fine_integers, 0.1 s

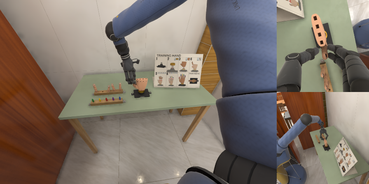R 768 -200 144, -5 -24 -97, -86 50 -8, 25, tips 0 -23 176, 15 22 178, -15 26 178. Base. Head -18 39. Camera 138 -31 561, 73 -24 -64, -32 -95 0
76809,-20045,14417,14740,-25759,2769,2490,0,-2311,17596,1517,2246,17757,-1517,2612,17787,0,0,0,-3225,6854

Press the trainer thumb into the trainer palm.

77241,-18754,17386,14693,-25944,2579,3066,0,-2654,17667,1517,2646,17757,-1517,2511,17787,-3,-2,1,-3203,6849
